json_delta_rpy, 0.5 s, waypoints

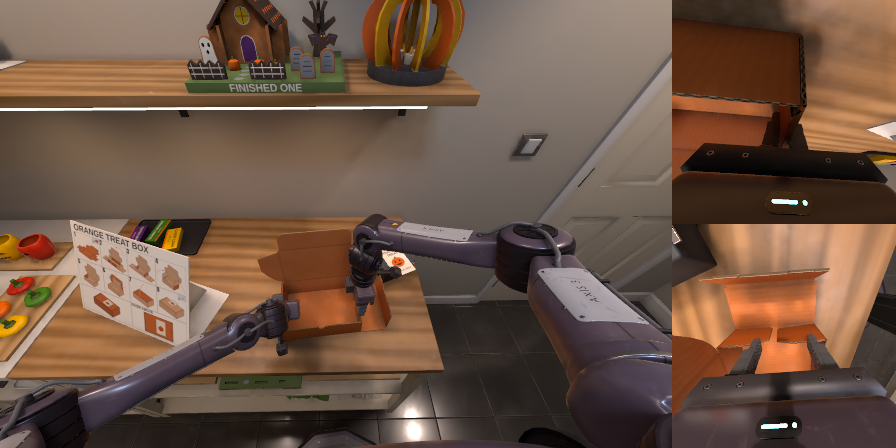R 484 -120 80, -3 3 -100, -100 -2 2, 65. L 516 109 40, 57 0 -82, -1 100 0, 11. Base. Head -7 46. Camera 132 -7 785, 69 -9 -72, -12 -99 0

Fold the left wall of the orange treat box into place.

{"right": {"position": {"x": -1.2, "y": -0.8, "z": -8.5}, "rotation": {"roll": -0.1, "pitch": 0.1, "yaw": 0.1}, "grip": 0.60}, "left": {"position": {"x": 0.8, "y": -0.2, "z": -12.6}, "rotation": {"roll": 8.1, "pitch": -0.2, "yaw": 0.2}, "grip": 0.05}}
